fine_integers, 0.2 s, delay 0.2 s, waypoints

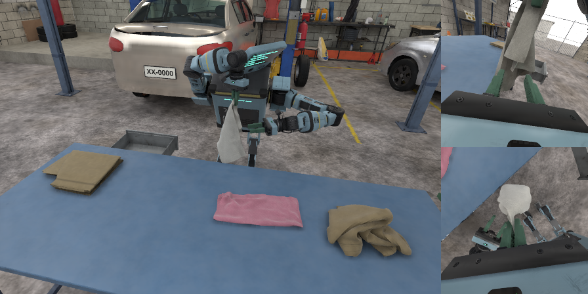R 502 28 1115, 0 0 -100, -43 -90 0, 3. L 490 115 979, 30 -95 -11, -95 -31 1, 43. Base. Camera 1710 193 1588, -84 -16 -51, -20 98 2
50156,2758,111454,-30611,6886,62,307,48997,11457,97917,15306,-11052,13637,4261,0,0,0

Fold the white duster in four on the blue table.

50104,2731,111454,-30668,6646,63,528,48986,11463,97915,15308,-11053,13636,4261,69,18,0
